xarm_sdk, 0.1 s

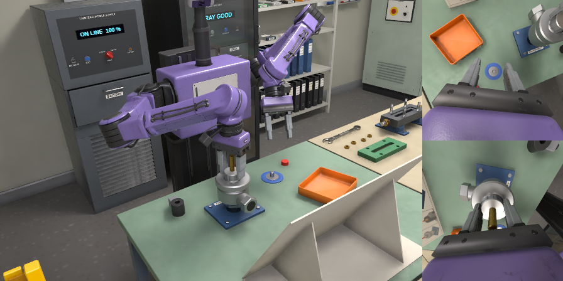R 515 -202 137, 0 0 -100, -94 -34 0, 47. L 464 18 162, 46 -26 -85, -50 -87 0, 52. Camera 1247 -690 666, -78 45 -44, 53 85 -7
right.set_servo_cartesian([515.2, -202.4, 136.9, -180.0, 0.2, -70.1])
right.set_gripper_position(428)
left.set_servo_cartesian([463.5, 17.9, 161.5, -179.7, -32.1, -30.0])
left.set_gripper_position(466)

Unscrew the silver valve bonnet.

right.set_servo_cartesian([515.6, -202.8, 136.8, -180.0, 0.2, -34.6])
right.set_gripper_position(337)
left.set_servo_cartesian([463.8, 18.1, 161.4, -179.7, -32.1, -30.0])
